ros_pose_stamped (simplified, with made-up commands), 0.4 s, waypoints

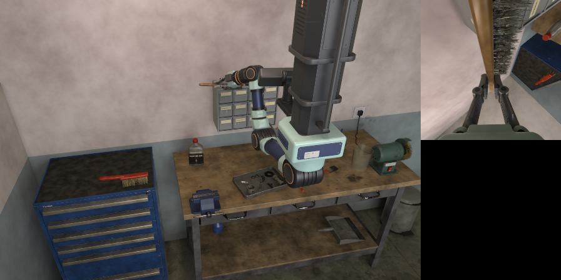R 645 184 497, 65 62 -44, -61 9 -79, 11. Base. Camera -905 492 1146, 84 -14 -53, -18 -98 -2
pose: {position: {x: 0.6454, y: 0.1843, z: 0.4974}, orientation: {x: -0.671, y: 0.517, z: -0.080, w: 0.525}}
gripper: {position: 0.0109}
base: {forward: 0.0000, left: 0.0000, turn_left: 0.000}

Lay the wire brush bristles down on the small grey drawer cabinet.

pose: {position: {x: 0.7141, y: 0.0848, z: 0.5427}, orientation: {x: -0.662, y: 0.431, z: -0.209, w: 0.577}}
gripper: {position: 0.0002}
